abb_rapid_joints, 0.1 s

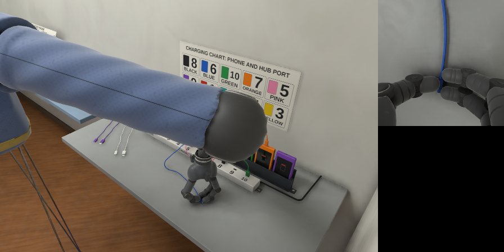R joints 71 61 -104 106 -69 -16 154, 574 -455 856, -9 -6 -99, 93 -36 -7, 1, tips 0 -13 158, 15 10 160, -15 10 160. Torso joints 913. Base. Camera 35 -951 1661, 58 61 -54, 73 -69 1
MoveAbsJ [71.3,61.3,-104.4,105.7,-68.9,-15.9,154.0], vmax, fine, tool0;
g_MoveTo 1.3;
Set_thumb [0.0,-13.4,158.3];
Set_index [15.2,10.4,160.3];
Set_middle [-15.2,10.4,160.4];
Set_torso [913.4];
Set_base [0.0,0.0,0.0];

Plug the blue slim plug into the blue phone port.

MoveAbsJ [71.2,63.2,-104.2,105.0,-68.5,-15.6,151.5], vmax, fine, tool0;
g_MoveTo 0.0;
Set_thumb [0.0,-8.0,155.9];
Set_index [15.2,6.2,158.3];
Set_middle [-15.2,4.9,157.9];
